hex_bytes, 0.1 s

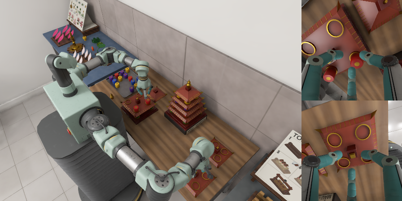R 183 1032 439, -1 100 0, -99 -1 12, 46, tips 0 -31 146, 27 15 146, -26 15 146. L -97 981 967, 0 100 1, 81 0 58, 40, tips 0 27 146, 25 -15 147, -24 -13 147. Base. Camera 1118, -4 73 68, 100 6 0

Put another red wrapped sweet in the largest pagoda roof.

7FD8047FC800800800AD18008008008008008008008008009377F18237FD7FF848B5280080C800800800800800800800800800800
